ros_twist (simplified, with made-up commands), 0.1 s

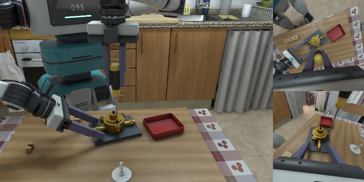R 415 -54 43, 13 79 -60, 99 -16 0, 76. L 465 -2 219, 0 0 -100, 58 81 0, 28. Base. Camera 1007 -244 484, -77 45 -45, 50 87 0

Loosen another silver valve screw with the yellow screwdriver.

right_twist: {linear: {x: 0.000, y: 0.000, z: 0.000}, angular: {x: 0.00, y: 0.00, z: 0.00}}
right_gripper: {position: 0.076}
left_twist: {linear: {x: 0.003, y: -0.001, z: -0.026}, angular: {x: 0.01, y: -0.01, z: -0.42}}
left_gripper: {position: 0.000}
cmd_vel: {linear: {x: 0.000, y: 0.000}, angular: {z: 0.00}}
